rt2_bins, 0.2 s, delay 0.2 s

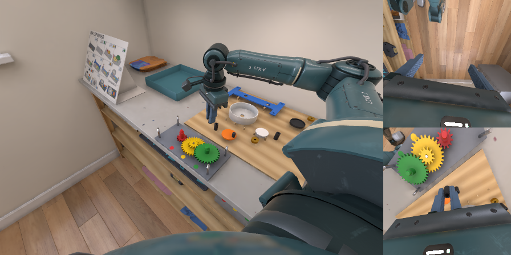R 420 -369 103, 0 -1 -100, 97 -25 0, 14. L 290 269 150, 0 0 -100, 0 100 0, 110. Base. Head -36 42. Camera 97 -49 458, 60 -44 -67, -59 -81 0

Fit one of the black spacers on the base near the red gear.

0 130 134 128 128 128 128 255 128 128 128 128 128 128 0 128 128 128 128 128
